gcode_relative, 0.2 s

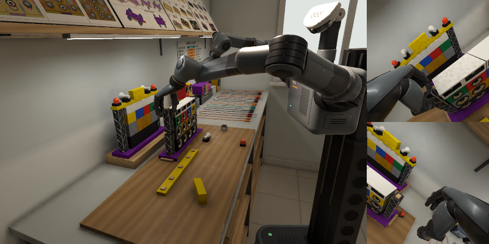R 523 -317 297, 0 1 -100, 95 -31 0, 54, tips 17 12 124, 27 82 125, 6 82 125, -16 82 121. L 683 49 228, 1 -2 -100, -94 35 -2, 25, tips 17 -27 123, 25 -68 125, 6 -68 125, -14 -63 121. Base. Camera 544 947 508, 8 -94 -34, -100 -7 -5

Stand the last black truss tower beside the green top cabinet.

T1 G91 G1 X0.0 Y0.0 Z0.0 A0.0 B0.0 C0.0 S54.0
T2 G91 G1 X0.5 Y0.3 Z-6.6 A0.0 B0.0 C0.0 S9.8
